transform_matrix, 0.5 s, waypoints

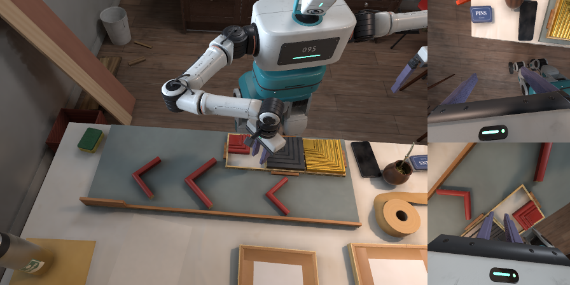R 415 -215 92, -1 0 -100, -89 -45 1, 30. L 291 365 212, 0 0 -100, 0 -100 0, 128. Base. Camera 871 -448 975, -52 8 -85, 16 99 -1
right matrix: 0.455 -0.891 -0.007 0.415 -0.891 -0.455 -0.002 -0.215 -0.001 0.008 -1.000 0.092; gripper: 0.030
left matrix: 1.000 0.000 0.000 0.291 0.000 -1.000 0.000 0.365 0.000 0.000 -1.000 0.212; gripper: 0.128
base: 0.000 0.000 0.000

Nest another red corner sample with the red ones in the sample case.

right matrix: -0.503 -0.864 0.002 0.513 -0.865 0.503 -0.001 -0.195 0.000 -0.002 -1.000 0.090
left matrix: 1.000 0.001 0.000 0.291 0.001 -1.000 0.000 0.365 0.000 0.000 -1.000 0.212
